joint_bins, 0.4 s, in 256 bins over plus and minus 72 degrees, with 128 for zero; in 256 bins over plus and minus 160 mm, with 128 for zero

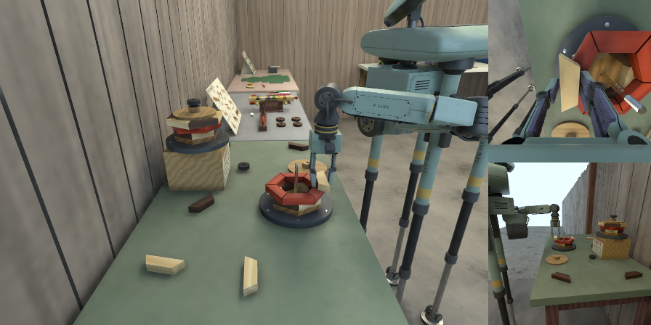R joints -95 104 72 129 67 94 -107, 534 156 102, 1 0 -100, 94 -34 1, 38. Torso joints 606. Base. Camera 965 868 531, -23 -88 -42, -96 27 -4

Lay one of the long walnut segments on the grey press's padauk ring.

128 128 127 128 127 128 128 100 128 128 128 128
